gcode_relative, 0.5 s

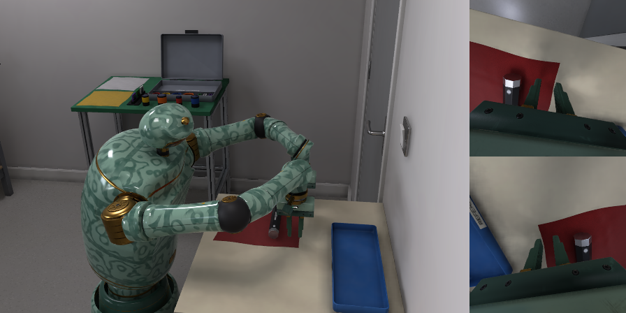R 574 25 37, 0 0 -100, -100 -8 0, 22. L 560 203 35, 0 0 -100, 100 9 0, 27. Base. Camera 742 -1263 933, -24 87 -44, 97 25 -3

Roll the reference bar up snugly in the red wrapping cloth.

T1 G91 G1 X-0.9 Y0.2 Z-22.6
T2 G91 G1 X-1.1 Y0.2 Z-22.0 A0.0 B0.0 C0.0 S21.8
